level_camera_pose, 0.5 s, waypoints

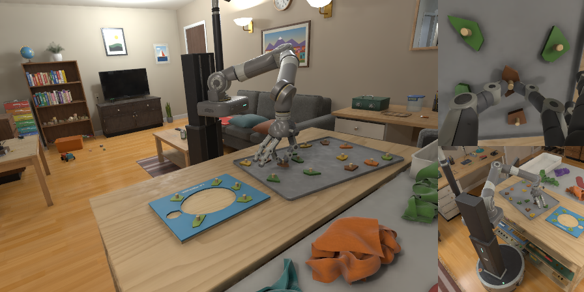R 243 418 1008, 0 100 0, -96 0 -28, 7, tips 0 -17 175, 30 113 166, 0 13 177, -30 113 166. Base. Camera 476, -2 32 95, 100 8 0
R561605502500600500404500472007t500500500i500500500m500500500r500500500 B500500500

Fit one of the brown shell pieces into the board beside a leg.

R533597487500600500425500434000t500507497i500485509m500487494r500485509
